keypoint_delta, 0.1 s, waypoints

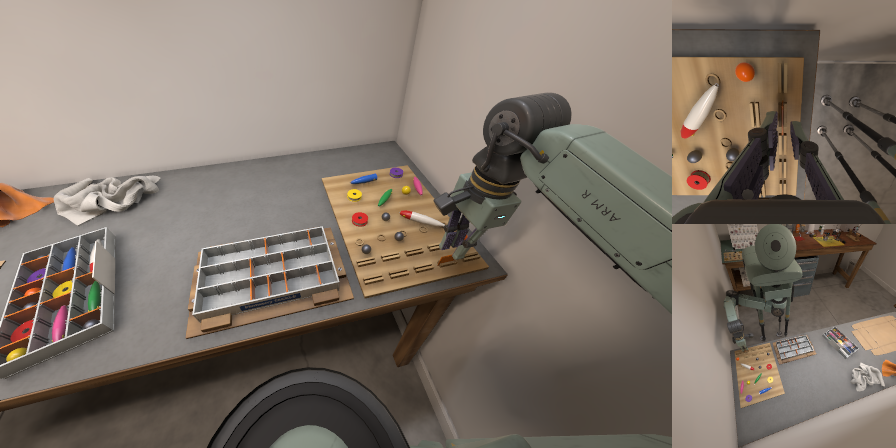R 237 390 315, -1 100 0, 25 0 -97, 16. Base. Head -14 46. Camera 1262, 0 72 69, 100 0 0

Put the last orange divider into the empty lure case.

R499503500502500502501501501 B500500500 E504498
